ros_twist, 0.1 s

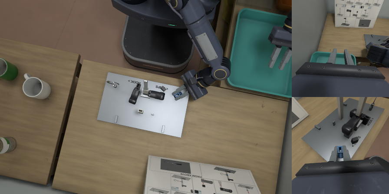R 493 138 27, 48 -56 -67, -76 -65 0, 14. L 353 432 236, 77 0 -64, -1 -100 0, 24. Base. Camera 658 45 1104, -12 -3 -99, -21 98 0

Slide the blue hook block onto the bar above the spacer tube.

right_twist: {linear: {x: 0.001, y: -0.001, z: 0.061}, angular: {x: 0.00, y: 0.00, z: 0.00}}
right_gripper: {position: 0.000}
left_twist: {linear: {x: 0.000, y: 0.000, z: 0.000}, angular: {x: 0.00, y: 0.00, z: 0.00}}
left_gripper: {position: 0.024}
cmd_vel: {linear: {x: 0.000, y: 0.000}, angular: {z: 0.00}}
